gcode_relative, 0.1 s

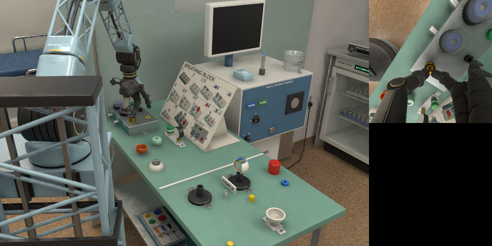R 734 -125 95, 8 -1 -100, 88 -46 7, 1, tips 0 -14 175, 30 102 174, 0 11 178, -30 94 176. Base. Camera -779 -287 790, 89 -4 -45, -5 -100 0

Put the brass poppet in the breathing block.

G91 G1 X0.3 Y0.7 Z-1.1 A0.0 B0.0 C0.0 S0.2
